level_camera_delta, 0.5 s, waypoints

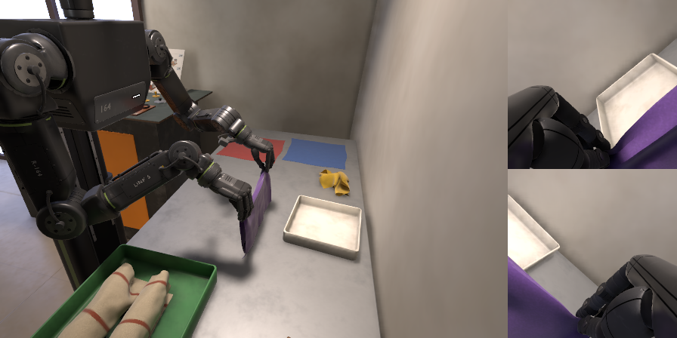R -11 429 564, 26 96 -7, 93 -27 -25, 0, tips 12 36 104, 18 43 106, 2 39 106, -11 38 102, -23 39 91. L 52 429 799, 26 96 -7, -93 27 24, 0, tips 12 -33 105, 19 -41 105, 4 -39 105, -10 -38 102, -24 -40 92. Base. Camera 1383, 1 48 88, 100 -3 0

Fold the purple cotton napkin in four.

R476545506500500500500t504521489i499484493m502493496r500500500 L476545507500500500501t503476489i497514494m501507496r500500500l500499500 B500500500
